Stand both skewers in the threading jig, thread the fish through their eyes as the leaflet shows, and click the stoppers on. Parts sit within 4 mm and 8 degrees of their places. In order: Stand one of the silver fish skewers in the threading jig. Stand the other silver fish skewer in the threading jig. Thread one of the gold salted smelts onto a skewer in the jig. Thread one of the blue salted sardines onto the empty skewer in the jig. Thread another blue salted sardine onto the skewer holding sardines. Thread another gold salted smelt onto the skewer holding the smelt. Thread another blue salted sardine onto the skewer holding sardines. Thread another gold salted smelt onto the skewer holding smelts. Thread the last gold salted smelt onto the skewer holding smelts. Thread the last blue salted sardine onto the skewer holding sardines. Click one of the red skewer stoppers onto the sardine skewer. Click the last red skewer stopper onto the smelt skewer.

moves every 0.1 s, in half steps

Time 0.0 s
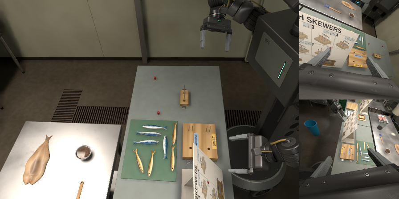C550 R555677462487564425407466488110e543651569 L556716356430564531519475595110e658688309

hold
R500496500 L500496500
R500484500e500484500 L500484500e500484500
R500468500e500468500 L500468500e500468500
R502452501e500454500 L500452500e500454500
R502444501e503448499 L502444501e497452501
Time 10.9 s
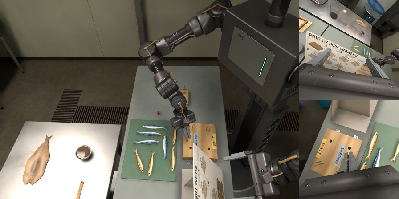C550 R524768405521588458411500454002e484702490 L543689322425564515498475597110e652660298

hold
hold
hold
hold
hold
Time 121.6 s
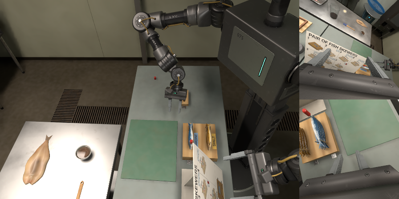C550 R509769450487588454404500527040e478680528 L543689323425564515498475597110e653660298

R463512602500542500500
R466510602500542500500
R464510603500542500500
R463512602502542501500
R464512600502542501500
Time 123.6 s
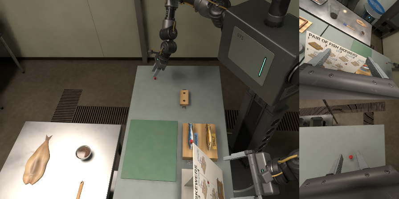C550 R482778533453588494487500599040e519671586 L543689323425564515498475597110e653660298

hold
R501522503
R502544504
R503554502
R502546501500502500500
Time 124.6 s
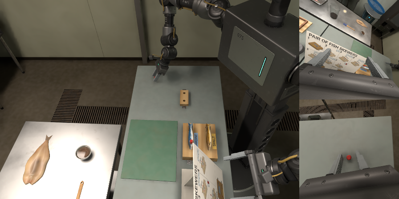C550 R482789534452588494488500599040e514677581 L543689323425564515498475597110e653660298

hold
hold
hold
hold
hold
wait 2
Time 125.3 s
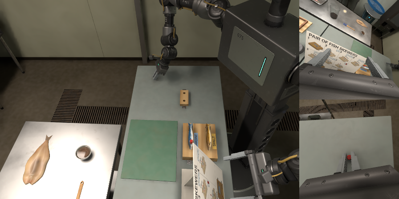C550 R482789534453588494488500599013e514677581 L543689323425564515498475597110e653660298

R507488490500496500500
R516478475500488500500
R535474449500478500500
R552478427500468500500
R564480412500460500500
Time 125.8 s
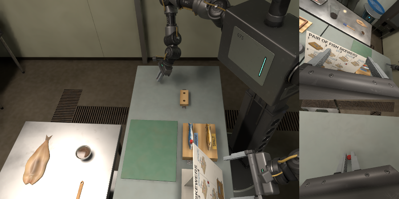C550 R488785525454588488475500597013e514677582 L543689323425564515498475597110e653660298

R566480409500458500500
R564482408500458500500
R563482405498458499500
R562482404498458499500e472538463
R560482403500458500500
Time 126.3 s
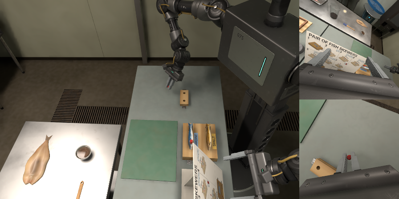C550 R505780500462588471440500580013e510685576 L543689323425564514498475597110e653660298

R554482402500458500500
R551482399500458500500
R548482400498460499500
R546480399498460499500
R544480398499458497500
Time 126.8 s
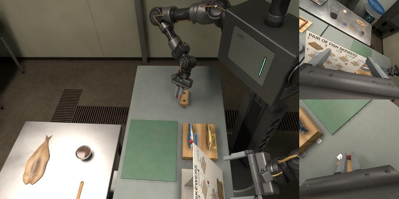C550 R517775475474588460416500554013e499694561 L543689323425564514498475597110e653660298

R544482395501458498500
R542484398503458499500e412486334
R542484401502460501500e427480325
R541482403500460500500e444468321
R542482401501458498500e457454313
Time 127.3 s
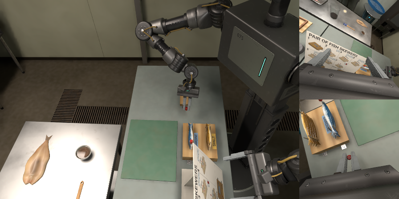C550 R527771450489588453402500522013e480691523 L543689323425564514497475597110e652660298

R541482403503458499500e473450323
R542480398503458499500e489450336
R542482401500460500500e503454362
R543480399500458500500e511458379
R544480402500458500500e518464395
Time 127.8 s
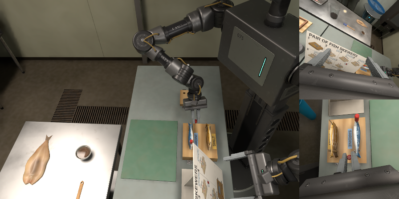C550 R537766425506588453401500487013e478680486 L543689322425564515498475597110e652660298

R542480401500458500500e520468406
R543482404498460499500e525470414
R540480409498462499500e527474425
R532482425498470499500
R522488448500478500500
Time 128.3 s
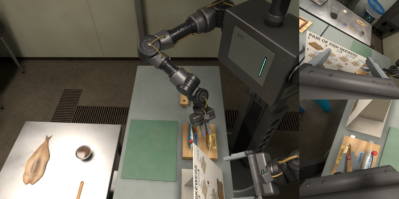C550 R546762404520588457409500458013e484673465 L543689322425564515498475597110e653660298

R511494472500488500500
hold
hold
hold
hold
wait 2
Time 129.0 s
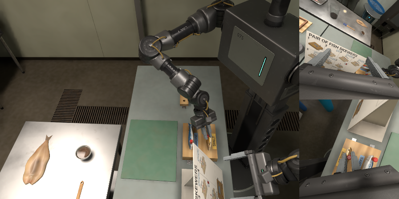C550 R547762402522588458411500454013e485672462 L543689323425564515498475597110e653660298

hold
hold
R507502490
R512504477
R517504470
R515502474
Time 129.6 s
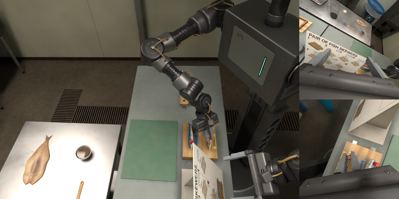C550 R549762398522588458411500454013e487673459 L543689323425564515498475597110e653660298

R511504483
R503508495
R500512500
R499514502
R500516500
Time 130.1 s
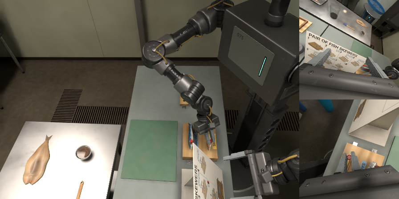C550 R550765396522588458411500454013e488675457 L543689323425564515498475597110e653660298

R500518500
hold
hold
hold
hold
R499506502
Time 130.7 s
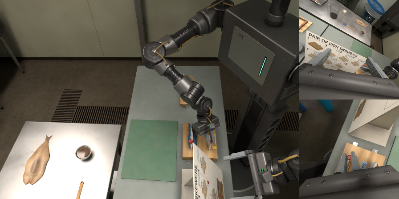C550 R550766396522588457411500454013e488677458 L543689323425564515498475597110e653660298

hold
hold
R499510502
R499516502
R499520502
R498522503
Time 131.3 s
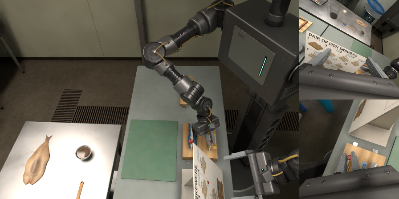C550 R550766396522587457411500454013e488677458 L543689323425564514498475597110e653660298

hold
R498520503503500499500
R498510503
R496500502
R497496501
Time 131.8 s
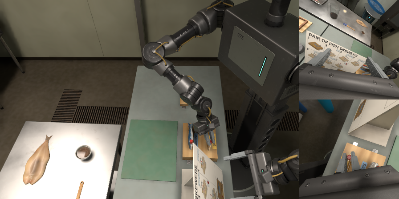C550 R550766396522588457411500454013e488678459 L543689323425564515498475597110e653660298

R500494500
R502498501
R501506503
R499510502
hold
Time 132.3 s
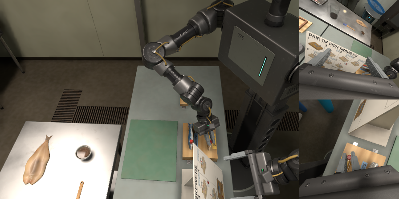C550 R550766396522588457411500454013e488677458 L543689323425564515498475597110e653660298

hold
R499506502502500501515
hold
hold
hold
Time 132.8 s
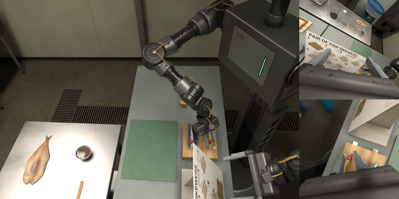C550 R550767396522588458411500454028e488678458 L543689322425564515498475597110e653660298

R500496500
R499482502
R496464507
R482444524e480446520
R470434543e468430539
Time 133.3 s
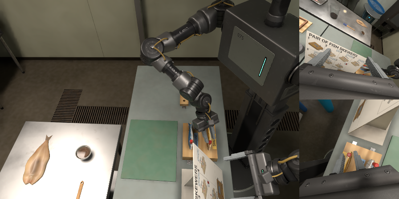C550 R549761398522588458411500454028e487672459 L543689322425564515498475597110e653660298

R459430557
R457436560
R466450549
R476466534
R489482517
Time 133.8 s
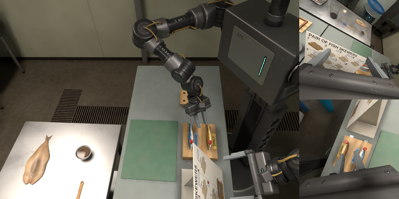C550 R540747410522588457411500455028e480658473 L543689323425564515498475597110e653660298

hold
hold
hold
hold
hold
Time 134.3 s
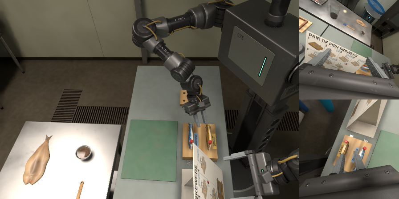C550 R540746411522588458411500454028e479658474 L543689323425564515498475597110e653660298

hold
hold
hold
hold
hold
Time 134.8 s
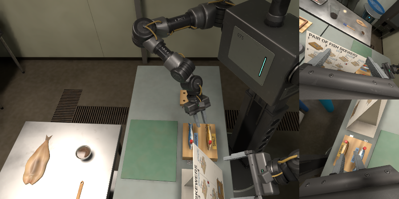C550 R540746411522588458411500454028e479658474 L543689323425564515498475597110e653660298

hold
hold
hold
hold
hold
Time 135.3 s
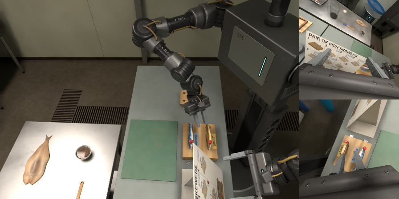C550 R540746411522588458411500454028e479658474 L543689323425564515498475597110e653660298

done
